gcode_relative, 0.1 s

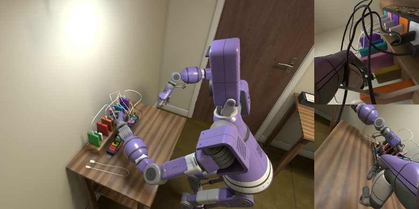R 458 -274 120, 1 3 -100, 34 94 3, 10, tips 17 29 106, 18 64 107, 6 44 74, -10 40 66. L 719 6 142, 97 -5 -26, 0 98 -19, 0, tips 10 -45 122, 26 -58 127, 5 -56 127, -11 -44 56. Base. Camera 174 731 1049, 24 -71 -66, -92 -38 8

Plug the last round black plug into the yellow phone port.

G4 P0
